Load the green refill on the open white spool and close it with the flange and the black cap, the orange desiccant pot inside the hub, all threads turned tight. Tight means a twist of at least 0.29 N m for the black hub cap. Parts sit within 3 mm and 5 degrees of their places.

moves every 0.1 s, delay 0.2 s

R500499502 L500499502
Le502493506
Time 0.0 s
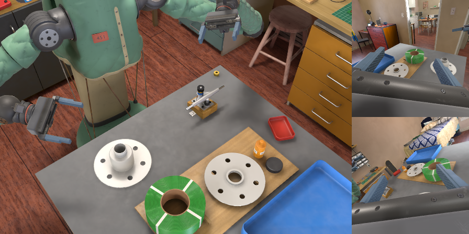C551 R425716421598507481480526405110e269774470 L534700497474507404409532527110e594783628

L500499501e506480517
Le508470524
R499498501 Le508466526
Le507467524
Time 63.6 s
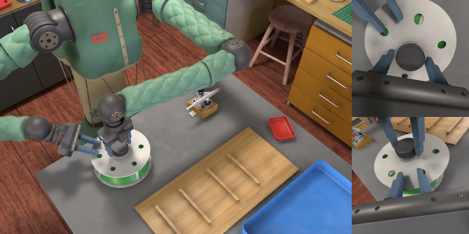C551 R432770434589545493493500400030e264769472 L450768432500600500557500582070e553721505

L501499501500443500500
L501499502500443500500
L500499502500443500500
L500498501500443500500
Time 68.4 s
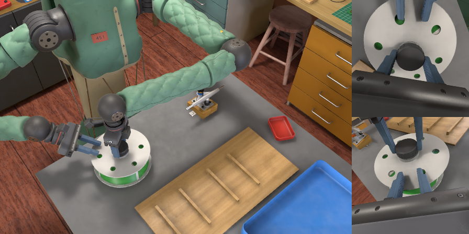C551 R432770434589545493493500400030e264768472 L450768432499600500543500590058e553722505

L500498501500550500500
L500498501500540500500
L500498502500536500500
L500498502500534500500
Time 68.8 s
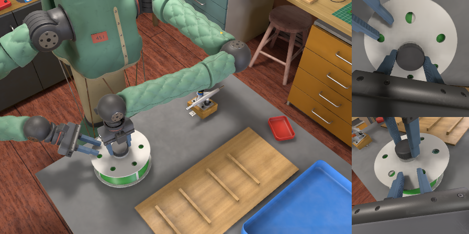C551 R432770434589545493493500400030e264768472 L450768432500600500591500541058e553723505

L500498502500535500500
L500498502500534500500
L500498501500534500500
L500498501500535500500
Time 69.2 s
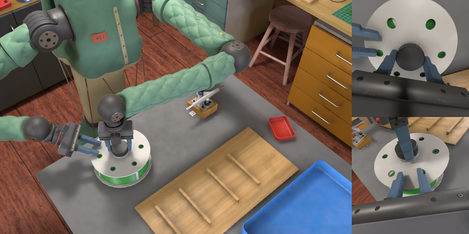C551 R432770434589545493493500400030e264768472 L450768432500600501600500494058e553724504

L500498501500534500500
L500498501500533500500
L500498501500521500500
hold
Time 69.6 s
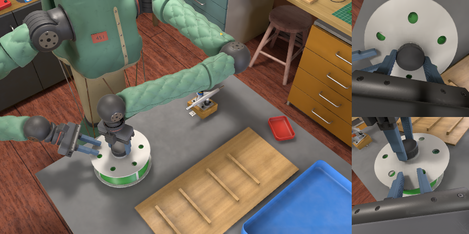C551 R432770434589545493493500400030e264768472 L450768432500600501583500445058e553724504

hold
hold
L500498501500498500511
L500498501500494500500
L500498502500482500500
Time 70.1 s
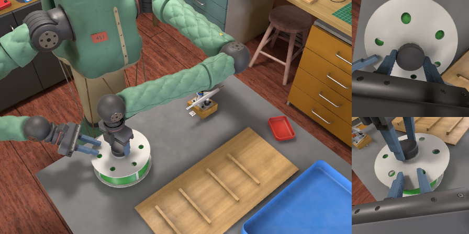C551 R432770434589545493493500400030e264768472 L450768432500600501581500442058e553724504

L501499502500469500500
L501499501500456500500
L501499501500448500500e497497498
L500499501500445500500
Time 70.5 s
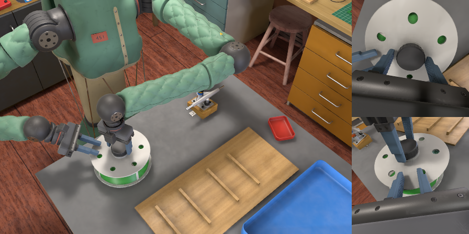C551 R431770434589545493493500400030e264768472 L450768433500600501598500479069e553724504

L500499501500443500500
L500498501500442500500
L500499501500442500500
L500499501499442500500
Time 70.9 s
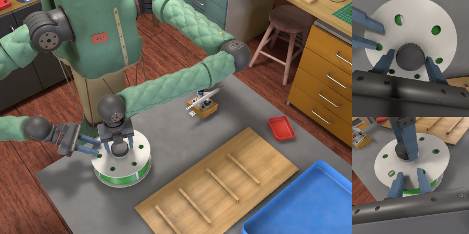C551 R431770434589545493493500400030e264769472 L450768432500600501584500554069e553722504

L500499501499443500500
L501498501500444500500
L501498501500443500500
L501498501500443500500
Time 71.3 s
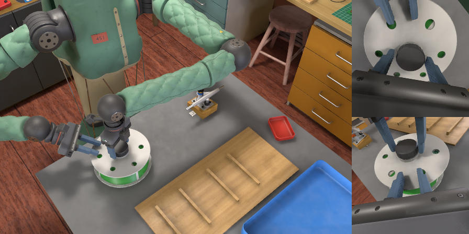C551 R432770434589545493493500400030e264769472 L450768432500600500518500598069e553721505

L500499502500443500500
L500499502500443500500
L500499501500445500500
L500498501500450500500
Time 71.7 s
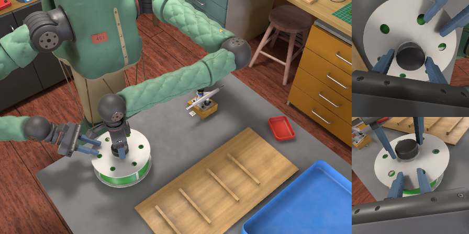C551 R432770434589545493493500400030e264769472 L450768433500600500450500587069e553720505

L500499501500459500500
L500499501500471500500
L501499501500481500500
L501498501499490500500
